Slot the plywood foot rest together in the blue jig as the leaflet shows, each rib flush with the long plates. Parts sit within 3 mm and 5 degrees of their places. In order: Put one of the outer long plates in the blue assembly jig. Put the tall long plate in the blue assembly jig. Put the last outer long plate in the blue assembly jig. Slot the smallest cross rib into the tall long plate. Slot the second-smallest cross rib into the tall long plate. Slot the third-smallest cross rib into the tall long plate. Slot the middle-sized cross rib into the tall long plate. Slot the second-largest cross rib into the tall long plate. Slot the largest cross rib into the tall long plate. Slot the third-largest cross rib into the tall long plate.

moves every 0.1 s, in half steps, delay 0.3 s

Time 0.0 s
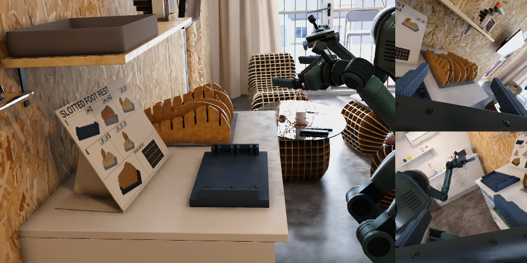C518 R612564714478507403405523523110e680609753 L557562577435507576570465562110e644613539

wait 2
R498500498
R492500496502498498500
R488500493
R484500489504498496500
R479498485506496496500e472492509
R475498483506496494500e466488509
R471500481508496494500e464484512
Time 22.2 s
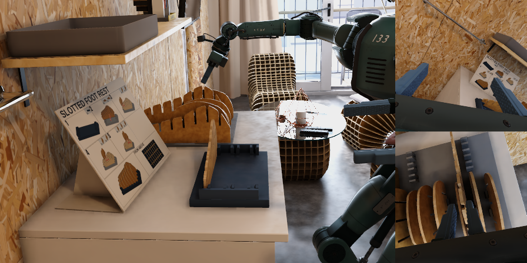C518 R497593705451587505511501599018e599547700 L558562437401507515512465593110e643616467

R492512502500500502500
R488522501
R484530502
R482530502
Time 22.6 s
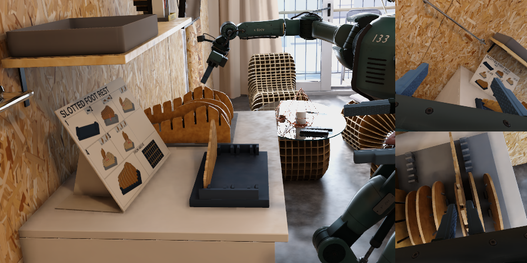C518 R496594705450587505511501599018e598547700 L558562437401507515512465593110e643616467

R484528502
R486524501
R490518500
R494510499
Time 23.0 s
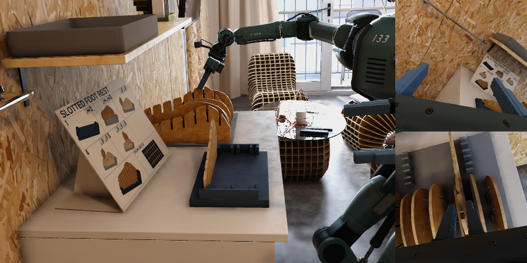C518 R493600705450587505511501599018e595547699 L558562437401507515512465593110e643616467

hold
hold
R500500500500502502482
hold
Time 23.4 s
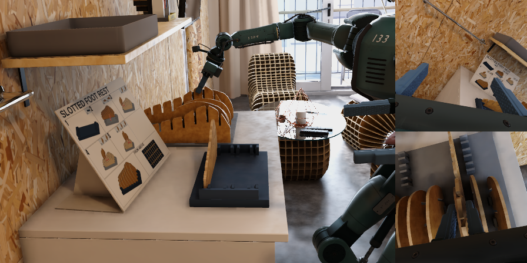C518 R491603705450587505511501599018e593547698 L558562437401507515512465593110e643616467

R500500500500500500500
hold
R500498500
R500484500
R500470500
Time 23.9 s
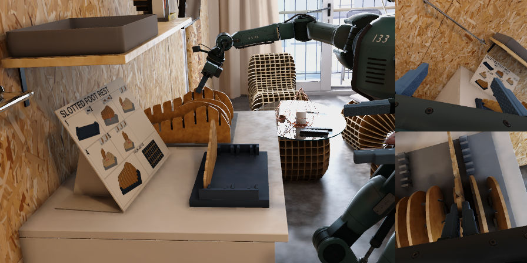C518 R491603706450586506512500599006e593547698 L558562437401507515512465593110e643616467

R500462500
R500462500
R500462500
R500466500
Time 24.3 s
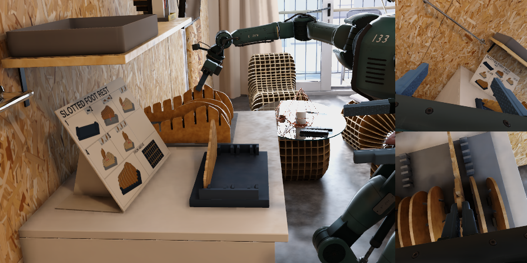C518 R491600705450587505512500599006e593547698 L558562437401507515512465593110e643616467

R500480500
hold
R500498500
hold
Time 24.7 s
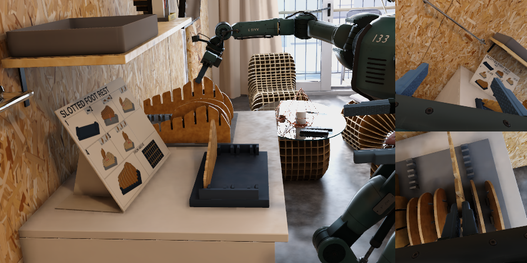C518 R491592705450587506512500599006e593545698 L558562437401507515512465593110e643616467

R502496500
R505478495502494501500
R509458487505488503500
R513446478505484503500
R516440471505480503500
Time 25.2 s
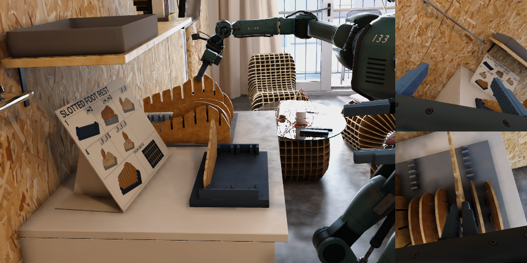C518 R491591705450587506511500599006e594545698 L558562437401507515512465593110e643616467

R518434455503474503500e515488504
R523432435502468501500e513486503
R523438416500466502500e511486502
R522450406498464500500e502490500
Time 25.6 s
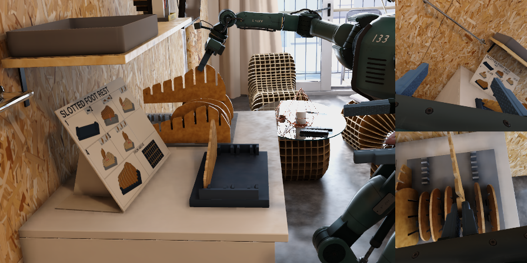C518 R494579700448585502498496600006e597544699 L558562437401507515512465593110e643616467

R525464399498464499500
R528474394498464499500
R528482394498464499500
R528486394496464499500
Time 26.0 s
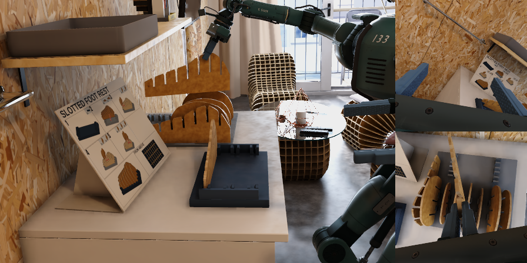C518 R499567682449585489473496596006e599542699 L558562437401507515512465593110e643616467

R530488394496466499500
R530488394498466499500e486482491
R530490394498466499500e481478488
R530490394496464499500e476480485
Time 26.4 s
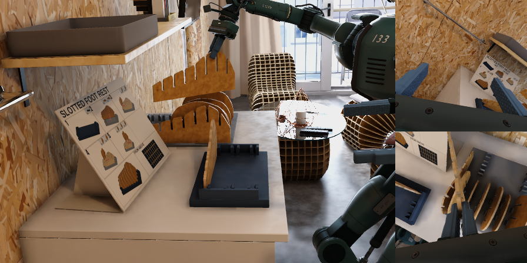C518 R506563659455585474448498586006e598540699 L558562437401507515512465593110e643616467

R530494394495464497500e471480482
R527496392498466499500
R525502393498466499500
R524508395500466498500
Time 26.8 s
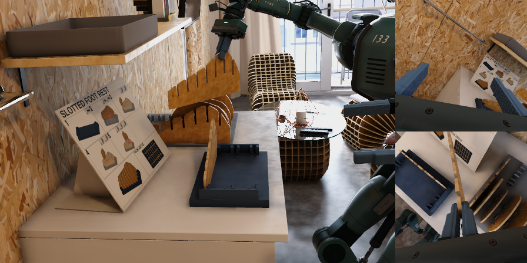C518 R513561634466585461426501567006e592535695 L558562437401507515512465593110e643616467

R520516396500466498500
R514522398500466500500e446480457
R507532402502468500500e443482450
R502542407504470501500e441486444
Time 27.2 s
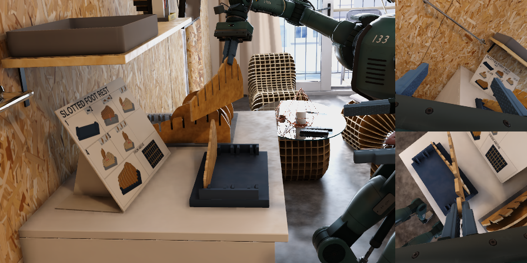C518 R518562614476586455413502549006e585532691 L558562437401507515512465593110e643616467

R497552412507472502500e441498442
R495556421507474502500e442504440
R495556437504480501500
R495554456502486501500
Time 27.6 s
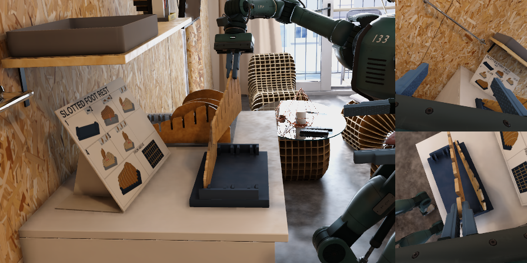C518 R519572590489588453403500524006e569529677 L558562437401507515512465593110e643616467

R496550476502492501500
R499544488
R499526496500498500500
R500510498
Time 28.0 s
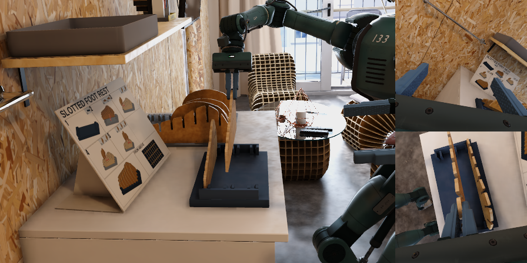C518 R518583580493589455401499513006e562531669 L558562437401507515512465593110e643616467

R500500500
hold
hold
hold
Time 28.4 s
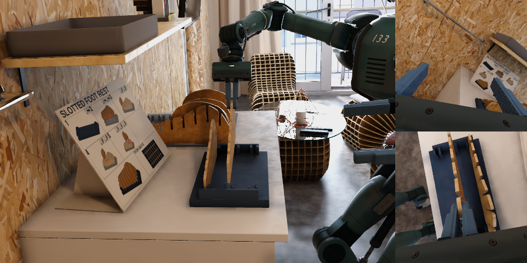C518 R518588579494589455401499512006e560533668 L558562437401507515512465593110e643616467

R500508500
R502520500498502500500
R502528500
R500528500
R500524498
R499522496498500500500
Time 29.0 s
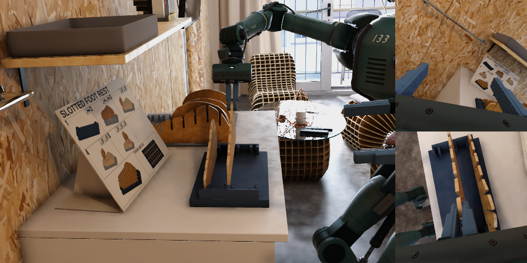C518 R518590579493589455401499512006e560534668 L558562437401507515512465593110e643616467

R500518498
R500520502496500499500
R501522506494500499500
R502520508492500500500
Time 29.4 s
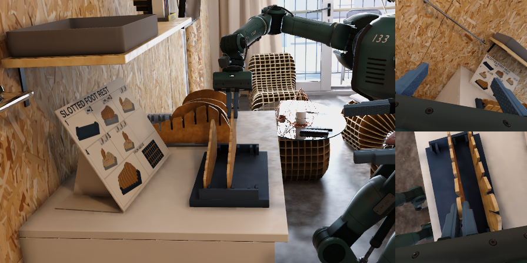C518 R518595579493589454401499513006e560536668 L558562437401507515512465593110e643616467

R501512506
hold
hold
hold
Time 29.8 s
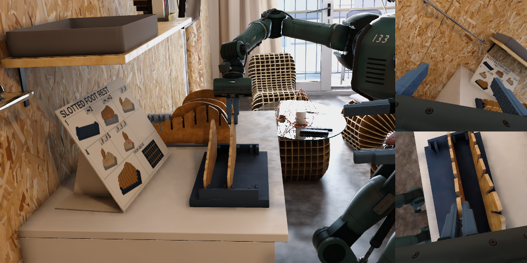C518 R518600580493586450401499513006e560540671 L558562437401507515512465593110e643616467

R500504500500500500512
hold
R500502500
hold
R500496500
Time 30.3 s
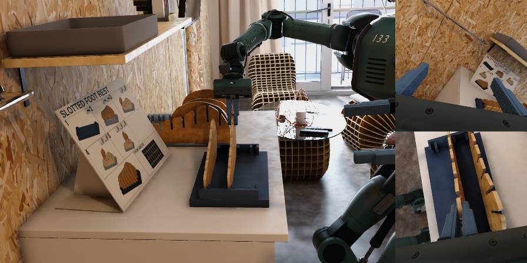C518 R518600580493586450401499513010e560540671 L558562437401507515512465593110e643616467

R499478502500502500500e504484501
R499460504500504500500e510476506
R498458511500508500500e512476507
R494466518500514500500
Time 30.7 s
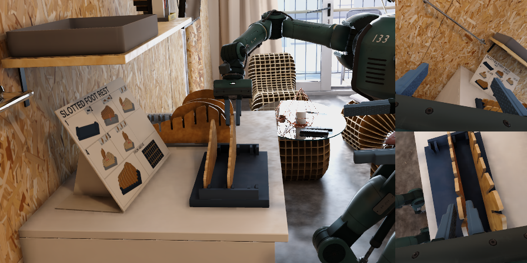C518 R518600580493586450401499513018e560540671 L558562437401507515512465593110e643616467

R491476523502518500500
R492484525502518500500
R492494525502518500500
R492500525500520500497
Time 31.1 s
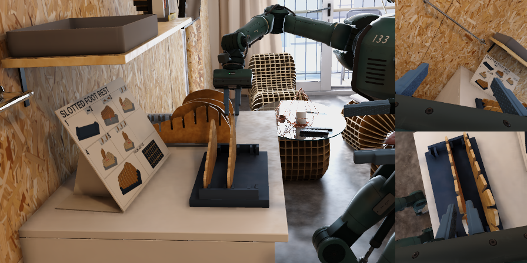C518 R517591583489586451402499520018e564535673 L558562437401507515512465593110e643616467

R490504527500522500500
R489506531501522498500
R488506536501526498500
R486508543502530500500
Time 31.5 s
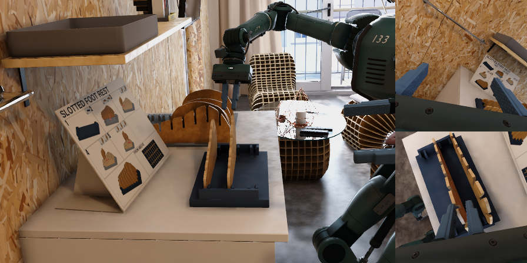C518 R515590587483587453405499532015e566534675 L558562437401507515512465593110e643616467

R485508547502532500500
R485510549502536500500
R483508549502538500500
R484506551503536497500e515492511
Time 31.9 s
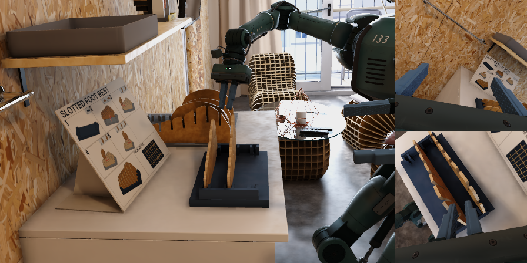C518 R513592595475587458413500550015e569534679 L558562437401507515512465593110e643616467

R484506551503536497500e515492511
R484506551501536498500e515494511
R486506551501538498500
R484504551502538500500
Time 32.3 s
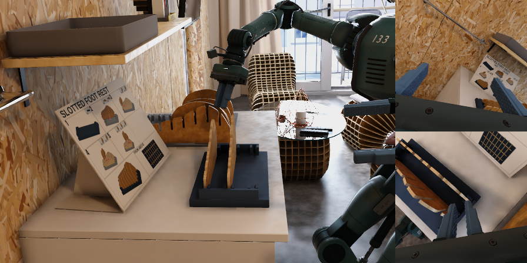C518 R509593606466588467430500571015e573533683 L558562437401507515512465593110e643616467

R486506551502536500500
R486504551501536498500
R486504553501538498500
R486506553501538498500
